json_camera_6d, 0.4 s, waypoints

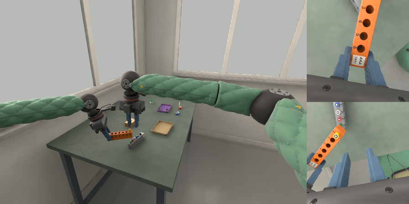R -97 105 679, -1 92 39, 93 15 -35, 28. L -226 178 730, 33 84 43, 23 37 -90, 23. Camera 541, 0 -92 -38
{"right": {"position": [-0.097, 0.105, 0.679], "rotation": [0.380, -0.357, 0.854, 0.925, 0.152, -0.348], "gripper": 0.028}, "left": {"position": [-0.226, 0.178, 0.730], "rotation": [0.915, -0.397, 0.067, 0.228, 0.374, -0.899], "gripper": 0.023}}

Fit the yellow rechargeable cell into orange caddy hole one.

{"right": {"position": [-0.036, 0.121, 0.591], "rotation": [0.380, -0.353, 0.855, 0.925, 0.149, -0.350], "gripper": 0.028}, "left": {"position": [-0.171, 0.165, 0.763], "rotation": [0.861, -0.459, 0.220, 0.403, 0.350, -0.846], "gripper": 0.000}}
